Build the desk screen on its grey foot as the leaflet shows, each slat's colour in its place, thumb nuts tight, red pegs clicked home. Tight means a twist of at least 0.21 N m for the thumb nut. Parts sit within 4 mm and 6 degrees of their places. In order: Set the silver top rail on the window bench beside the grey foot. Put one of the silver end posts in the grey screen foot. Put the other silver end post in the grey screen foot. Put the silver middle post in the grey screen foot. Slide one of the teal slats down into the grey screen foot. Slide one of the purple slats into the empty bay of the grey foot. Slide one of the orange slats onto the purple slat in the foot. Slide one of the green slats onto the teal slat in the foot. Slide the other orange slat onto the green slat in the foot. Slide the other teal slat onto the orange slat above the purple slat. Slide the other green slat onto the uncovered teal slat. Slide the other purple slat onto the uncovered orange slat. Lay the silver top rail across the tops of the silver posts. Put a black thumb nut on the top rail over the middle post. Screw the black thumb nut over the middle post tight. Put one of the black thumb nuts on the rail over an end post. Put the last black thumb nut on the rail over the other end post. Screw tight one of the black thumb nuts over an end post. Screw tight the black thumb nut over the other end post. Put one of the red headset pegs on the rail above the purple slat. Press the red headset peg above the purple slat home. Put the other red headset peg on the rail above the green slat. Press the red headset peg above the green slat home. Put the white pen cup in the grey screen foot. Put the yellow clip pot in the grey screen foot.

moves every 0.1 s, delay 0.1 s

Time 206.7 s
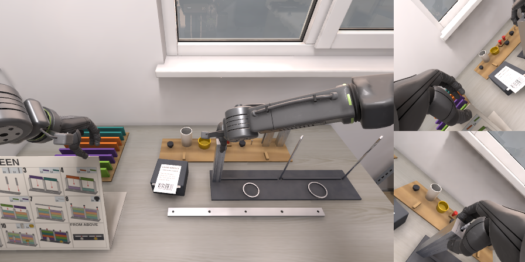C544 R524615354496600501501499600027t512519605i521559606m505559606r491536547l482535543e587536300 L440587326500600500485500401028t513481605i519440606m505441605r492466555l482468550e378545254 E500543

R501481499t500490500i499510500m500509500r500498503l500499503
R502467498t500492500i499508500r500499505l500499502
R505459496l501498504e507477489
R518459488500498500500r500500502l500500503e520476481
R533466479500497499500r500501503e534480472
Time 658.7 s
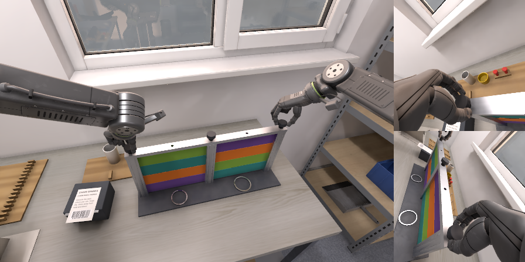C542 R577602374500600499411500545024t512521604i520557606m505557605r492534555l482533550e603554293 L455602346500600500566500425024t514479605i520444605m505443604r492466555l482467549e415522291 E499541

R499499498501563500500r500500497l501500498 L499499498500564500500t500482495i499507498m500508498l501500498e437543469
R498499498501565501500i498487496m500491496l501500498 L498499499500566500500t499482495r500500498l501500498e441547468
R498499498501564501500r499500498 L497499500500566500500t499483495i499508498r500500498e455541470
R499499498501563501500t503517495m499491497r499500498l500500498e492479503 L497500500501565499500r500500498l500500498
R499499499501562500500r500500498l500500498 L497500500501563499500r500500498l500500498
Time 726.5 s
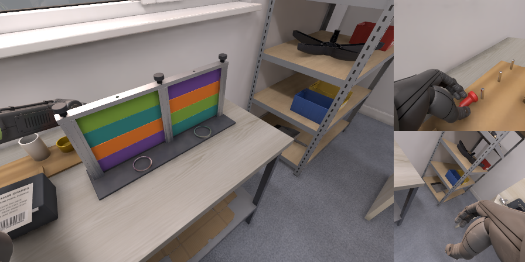C542 R603575301499600500556500583040t512513604i520566606m505566606r492534555l482533550e629534215 L424620398550585517530501405018t513476605i520448605m506443607r492466555l482467550e396557299 E520541

Lm499508499
Lm499509498
Lm499510498
hold
Lm500509499
Lm500509498
Lm500509498
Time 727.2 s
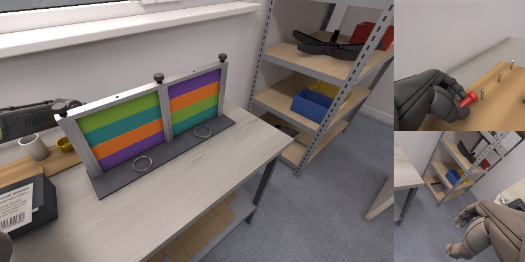C542 R603575301499600500556500583040t512513604i520566606m505566606r492534555l482533550e629534215 L424620398550585517530501405015t513476605i520448605m506448607r492466555l482467550e396557299 E520541

Lt500497500i500502500m499505498
Lt500492498i499504499m499506497r500500499l500500499
Lt501491498i499505499m498507497r500500497l500500498
hold
Ll501500498
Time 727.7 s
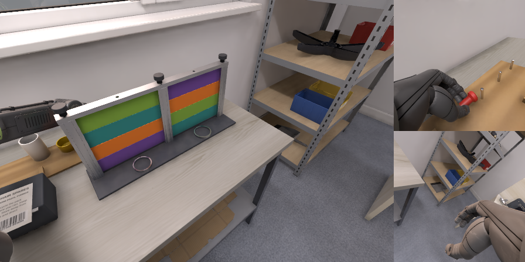C542 R603575300499600500556500583040t512513604i520566606m505566606r492534555l482533550e629534215 L424620398550585517530501405010t513473604i520450605m506451606r492466554l482467549e396557299 E520541

Lt501492497i499505498m499509496r500500498l501500498
Lt501490497i499506498r500500498
L500503498r499500498l500500498
Lr499500498l500500498
L500502498r500500498
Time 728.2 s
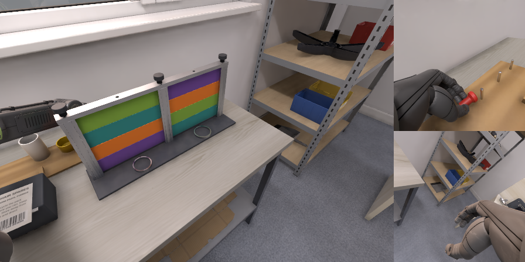C542 R603575300499600500556500583040t512513604i520566606m505566606r492534555l482533550e629534214 L424620398550585517530501405008t513472604i519451605m505452606r492466551l483467546e396557299 E520541

L500499498r500499498l500499498
L500495498r500499498
L500492498
L500488498t500491498i500504499r500499499l500499499
L500484498t499493498i500501499m500506497
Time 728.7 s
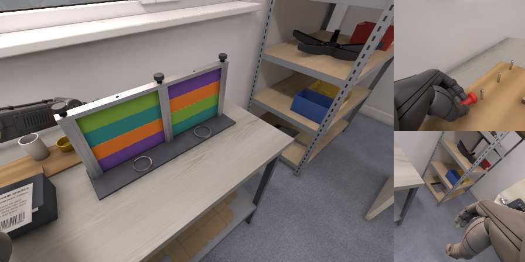C542 R603575300499600500556501583040t512513604i520566606m505566606r492534555l482533550e629534214 L425618398550585516530500405007t513473604i519453605m505453606r492465548l482466544e396557299 E520541

L500481499
L500480499
L500481499i500501500
L500487499
hold
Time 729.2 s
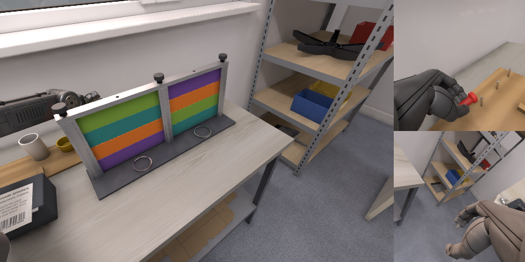C542 R603575300499600500556500583040t512513604i520566606m505566606r492534555l482533550e629534214 L424611398550585516530500405008t513473604i520452604m505453606r492464547l482465543e395555297 E520541

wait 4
L501499499
hold
hold
hold
R495495503501502503500t500503500i500496500m500496500 L501490499
R488490508502503506500t500505499m500497499 L501479499
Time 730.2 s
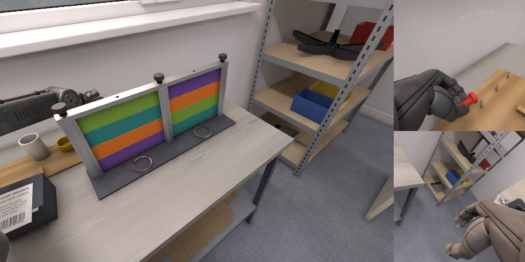C542 R603575300499600500556501583040t512513604i520566606m505566606r492534555l482533550e629534214 L425610398550585516530500405008t513473604i520452605m505453606r492464547l482465543e395555297 E520541

R479483515503506510500t501518497i499490499m500491498r500500498l500500498 L500464499
R471477521504508513500t500503501i500498500m500498500r500499500l500499500e489473524 L500452499
R464471527505510517500t501511498i499493498m500493498r500500499l500500499e484466527 L500442498
R459468530505512519500t500493501i500503500m500502501r500500501l500500501e481464529 L501435498
R457466532506512521500 L505432497500501499500
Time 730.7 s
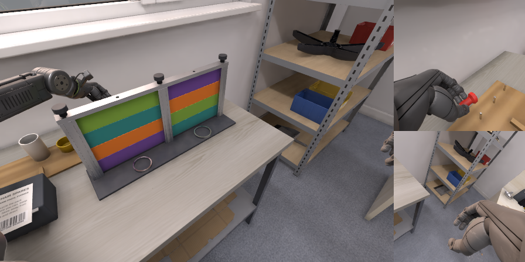C542 R592567309483598506564507577021t513524603i519557605m505558604r492534555l482533549e626527221 L425594398550585516530500405008t513473604i520452605m505453606r492464547l482465543e393553295 E520541

R456466532506513521500 L512432494501504498500t499491497
R457466532506513521500 L525438490502508496500t499490497i499502499m500507497e502487500
R456467532506513521500 L537446485504512495500t499489496i499503499m500508496e501489499
R456467532507512521500 L547456482505515493500e501489499
R456467532507512521500 L553464479506517492500e501495501
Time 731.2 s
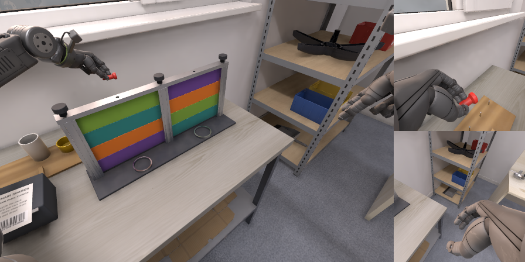C542 R573552323457588519573522565031t513517604i520561605m505561605r492534555l482533550e617516234 L433568395555582514522502402007t512472604i519453604m506452606r492464547l482465543e393548294 E520541

R456467531507512521500 L557469478506518492500t500489497e502496502
R456467531506513521500 L559471477506519491500e504496505
R456467531506513521500 L560473477506519491500
R456467531506512521500 L561474477506520491500
R459470528506511519500 L562477477506520490500
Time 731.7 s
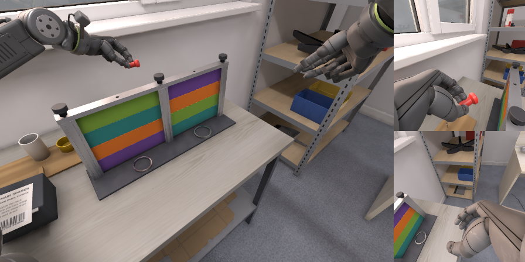C542 R554538338438570535575539554031t513517604i520561605m505561605r492534555l482533550e608510246 L457555385566575505497509400007t512472604i519453604m507452606r492464547l482465543e394546295 E520541

R464473525506510517500 L562479477505520490500
R473479519505508513500 L563481477504520489500
R481485513504506510500 L563482477504520489500e516493517
R490492506 L564485476503520489500
R496496502 L565487476503520489500t501489496i500501500m498509496
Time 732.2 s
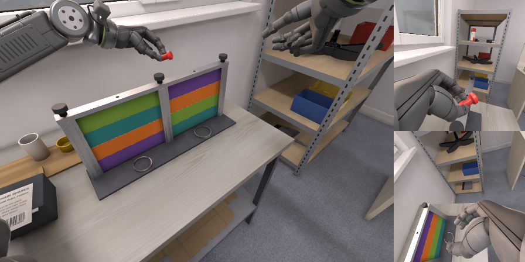C542 R540528348430554548572551548031t513517604i520561605m505561605r492534555l482533550e598507255 L483546376575565489470518406007t512472604i519453604m507452606r492464547l482465543e399544300 E520541

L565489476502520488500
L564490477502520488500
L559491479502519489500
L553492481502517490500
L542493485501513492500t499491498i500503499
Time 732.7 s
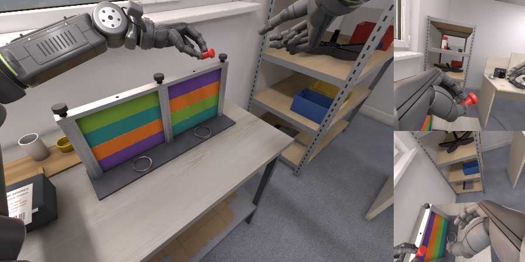C542 R539528348430552548571552548031t513517604i520561605m505561605r492534555l482533550e597507255 L509541366578554469449528419005t513471603i519454605m505453606r492464547l482465543e409544310 E520541

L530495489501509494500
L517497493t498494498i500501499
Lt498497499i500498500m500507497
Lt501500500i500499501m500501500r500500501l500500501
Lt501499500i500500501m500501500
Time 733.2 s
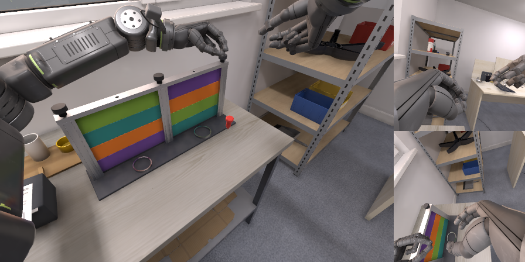C542 R539528348430552548571552548031t513517604i520561605m505561605r492534555l482533550e597507255 L519540362578549461442532425000t512467603i519455604m505459603r492464547l482465543e416546315 E520541

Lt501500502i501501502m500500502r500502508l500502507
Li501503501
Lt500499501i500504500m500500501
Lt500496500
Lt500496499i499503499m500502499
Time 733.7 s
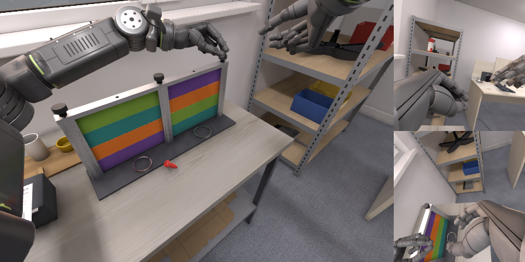C542 R539528348430552548571552548031t513517604i520561605m505561605r492534555l482533550e597507255 L519540362578549461443532425000t513467605i520457605m505458606r492466555l482467550e416546315 E520541

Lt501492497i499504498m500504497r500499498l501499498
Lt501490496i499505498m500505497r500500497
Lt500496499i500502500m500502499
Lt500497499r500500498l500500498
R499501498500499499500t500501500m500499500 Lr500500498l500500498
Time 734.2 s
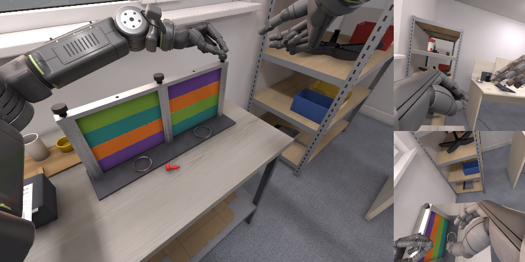C542 R539528348430552548571552548031t513517604i520561605m505561605r492534555l482533550e597507255 L519540362578549461443532425000t513465604i520458606m506459605r492466553l482467548e416546315 E520541

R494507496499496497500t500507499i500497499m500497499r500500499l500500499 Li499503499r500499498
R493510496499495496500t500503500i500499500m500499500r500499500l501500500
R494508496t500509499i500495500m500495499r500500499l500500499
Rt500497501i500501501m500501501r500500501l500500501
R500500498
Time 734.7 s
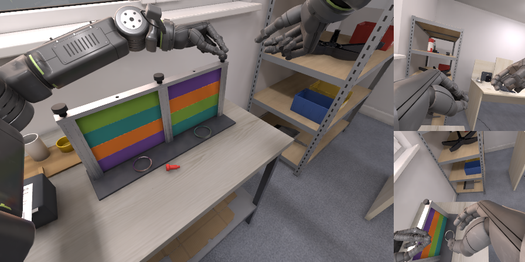C542 R537531347430555545571549550022t513523604i520558605m505558605r492534555l482533549e597507256 L519540362578549461443532425000t513466604i520459605m506459605r492465551l482467546e416546315 E520541

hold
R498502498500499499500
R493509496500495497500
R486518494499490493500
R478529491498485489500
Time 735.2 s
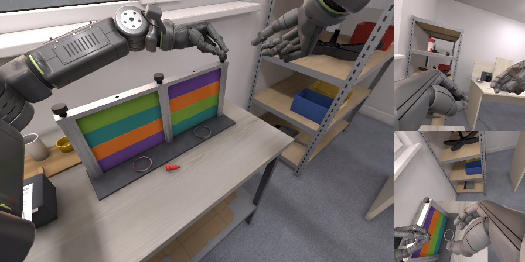C542 R536532347430557542570548552029t513518605i520560606m505560606r492534556l482533550e597507257 L519540362578549461443532425000t513466604i520459605m506459605r492465551l482467546e416546315 E520541

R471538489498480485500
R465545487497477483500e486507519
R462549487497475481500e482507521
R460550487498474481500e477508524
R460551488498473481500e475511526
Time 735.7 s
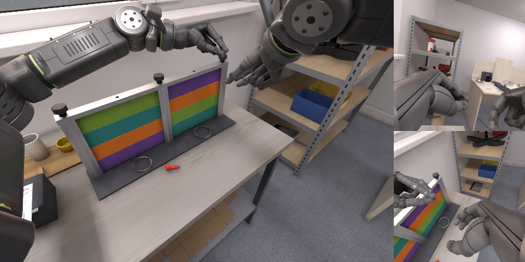C542 R523550342435574519561535571029t513518605i520560606m505560606r492534556l482533550e593510263 L519540362578549461443532425000t513466604i520459605m506459605r492465551l482467546e416546315 E520541

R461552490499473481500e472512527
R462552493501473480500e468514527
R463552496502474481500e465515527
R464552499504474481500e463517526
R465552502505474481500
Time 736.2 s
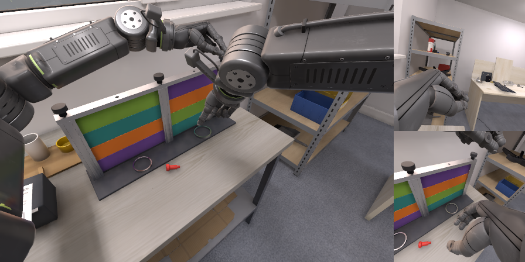C542 R507573339456590497537521590029t513518605i520560606m505560606r492534556l482533550e581514273 L519540362578549461443532425000t513466604i520459605m506459605r492465551l482467546e416546315 E520541

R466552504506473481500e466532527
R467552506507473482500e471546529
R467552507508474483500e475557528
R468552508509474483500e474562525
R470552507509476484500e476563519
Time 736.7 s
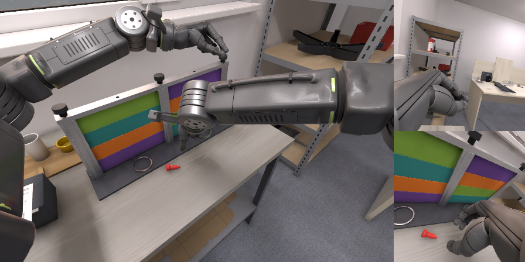C542 R494595341484598494503507600029t513518605i520560606m505560606r492534556l482533550e567528285 L519540362578549461443532425000t513466604i520459605m506459605r492465551l482467546e417546315 E520541

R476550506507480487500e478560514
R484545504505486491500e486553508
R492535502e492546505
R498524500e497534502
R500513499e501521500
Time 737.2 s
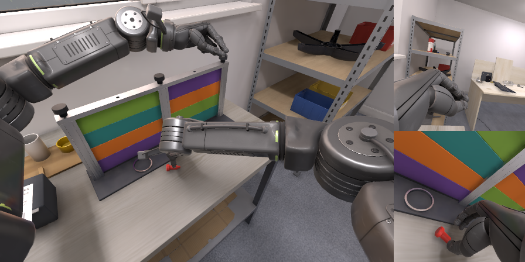C542 R486615343500600499480501598029t513518605i520560606m505560606r492534556l482533550e559552291 L519540362578549461443532425000t513466604i520459605m506459605r492465551l482467546e417546315 E520541

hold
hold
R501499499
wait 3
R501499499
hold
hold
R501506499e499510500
